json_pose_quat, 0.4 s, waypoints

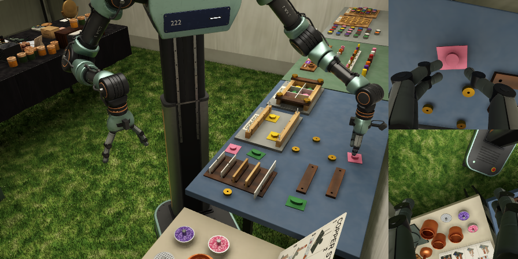R 270 -309 192, 0 0 -100, -38 92 0, 126, tips 0 -75 146, 12 74 147, -12 74 147. L 367 555 53, -2 2 -100, 75 -66 -3, 35, tips 0 27 146, 12 -25 146, -12 -25 146. Base. Camera 1248 -338 881, -81 22 -55, 29 96 -4
{"right": {"position": [0.270, -0.309, 0.192], "rotation": [0.001, 0.195, -0.981, -0.002], "gripper": 0.126, "thumb": [0.000, -0.075, 0.146], "index": [0.012, 0.074, 0.147], "middle": [-0.012, 0.074, 0.147]}, "left": {"position": [0.367, 0.555, 0.053], "rotation": [0.013, -0.912, -0.411, 0.008], "gripper": 0.035, "thumb": [0.000, 0.027, 0.146], "index": [0.012, -0.025, 0.146], "middle": [-0.012, -0.025, 0.146]}, "base": [0.000, 0.000, 0.000]}

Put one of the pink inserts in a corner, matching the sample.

{"right": {"position": [0.269, -0.309, 0.192]}, "left": {"position": [0.373, 0.562, 0.050], "rotation": [0.017, -0.888, -0.460, 0.009], "thumb": [0.000, 0.026, 0.146], "index": [0.012, -0.026, 0.146]}}
